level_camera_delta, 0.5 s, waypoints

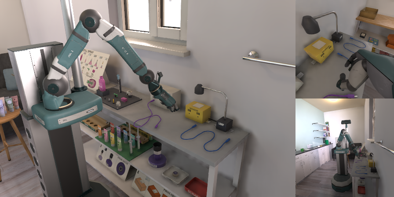R 101 566 1153, 11 84 54, 73 30 -61, 14, tips 17 26 106, 17 68 107, 6 44 74. Base. Camera 674, -1 40 92, 100 3 0

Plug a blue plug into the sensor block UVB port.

R622580486486484477501t500500500i500500500m500500500 B500500500
